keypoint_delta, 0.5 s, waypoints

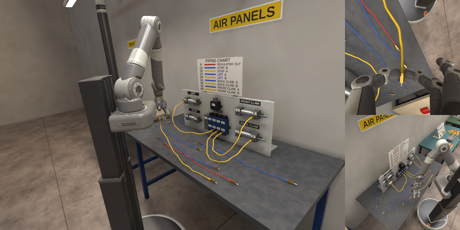R -146 475 1360, -9 98 19, -100 -8 -4, 5, tips 0 -16 158, 30 94 176, 0 12 161, -30 94 176. Base. Camera 701, -3 31 95, 100 10 0

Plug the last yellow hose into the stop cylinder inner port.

R499444586480495519493490532t500518488i500500500m500472480r500500500 B500500500
